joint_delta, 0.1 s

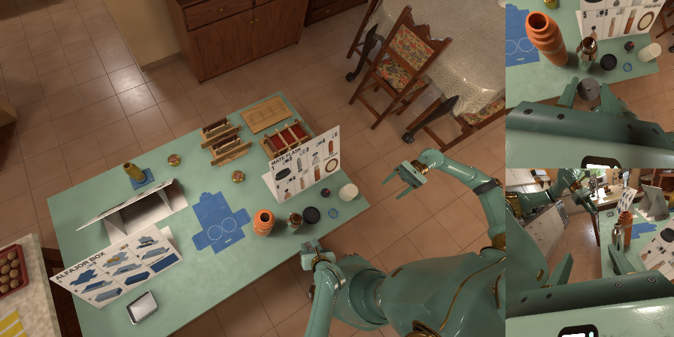R joints 51 57 -40 109 -64 70 -81, 433 -140 366, -2 97 -22, 100 1 -1, 66. L joints 71 72 -55 127 -126 86 -3, 460 270 320, 47 -28 -84, -51 -86 1, 41. Torso joints 376. Base. Camera 520 519 1303, 31 -24 -92, -58 -81 2

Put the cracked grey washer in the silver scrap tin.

R503498498501497498504500 L498503501499503496498494 B503511501
